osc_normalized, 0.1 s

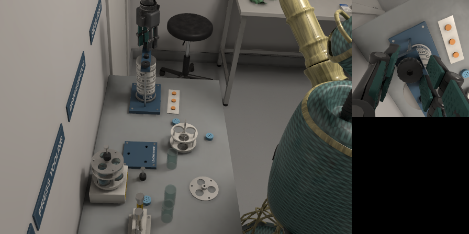R 820 -209 1049, 0 0 -100, -96 27 0, 39. Camera 187 951 1868, 28 -68 -68, -90 -44 7

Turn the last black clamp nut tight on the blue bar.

[0.000, 0.002, 0.006, 0.001, -0.002, 0.324, 0.30]
